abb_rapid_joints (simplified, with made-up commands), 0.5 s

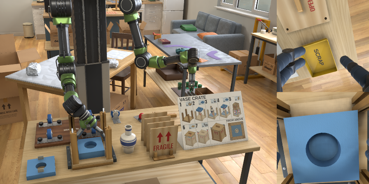R joints 9 7 79 42 -77 81, 556 -220 83, 20 -2 -98, -18 -98 -2, 126, tips 0 -85 139, 12 83 141, -12 83 141. L joints 42 10 99 -43 -111 -91, 353 562 222, 1 4 -100, -82 57 1, 63, tips 0 40 146, 12 -39 146, -12 -39 146. Torso joints 830. Base. Camera 1832 -564 952, -82 40 -40, 43 90 2
T_ROB_R: MoveAbsJ [9.0,6.9,78.8,42.3,-76.9,80.5], v10, fine, tool0;
T_ROB_R: g_MoveTo 126.1;
T_ROB_R: Set_thumb [0.0,-85.1,139.0];
T_ROB_R: Set_index [11.5,82.8,141.5];
T_ROB_R: Set_middle [-11.5,83.0,141.5];
T_ROB_L: MoveAbsJ [41.9,9.9,99.4,-43.3,-111.4,-91.2], v10, fine, tool0;
T_ROB_L: g_MoveTo 62.7;
T_ROB_L: Set_thumb [0.0,40.4,145.6];
T_ROB_L: Set_index [11.5,-39.4,146.4];
T_ROB_L: Set_middle [-11.5,-39.4,146.4];
Set_torso [829.6];
Set_base [0.0,0.0,0.0];

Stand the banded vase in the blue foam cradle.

T_ROB_R: MoveAbsJ [14.0,9.5,89.8,43.5,-87.6,95.3], v200, fine, tool0;
T_ROB_R: Set_thumb [0.0,-85.2,138.9];
T_ROB_R: Set_index [11.5,83.3,141.3];
T_ROB_R: Set_middle [-11.5,83.7,141.0];
T_ROB_L: MoveAbsJ [19.6,1.5,109.6,-42.3,-107.5,-102.3], v300, fine, tool0;
T_ROB_L: g_MoveTo 63.4;
T_ROB_L: Set_thumb [0.0,41.0,145.0];
T_ROB_L: Set_index [11.5,-39.7,146.4];
T_ROB_L: Set_middle [-11.5,-39.7,146.4];
Set_base [-0.1,0.1,0.0];
